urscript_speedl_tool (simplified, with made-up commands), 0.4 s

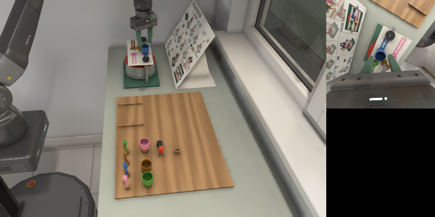R -80 586 1120, 0 100 0, -80 0 -60, 44. Base. Camera 773, 0 66 75, 100 0 0

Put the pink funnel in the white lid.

speedl(in_tool([0.115, 0.080, -0.028, 0.00, 0.00, -0.22]), a=5)
rq_move(139)
set_base([0.000, 0.000, 0.000])
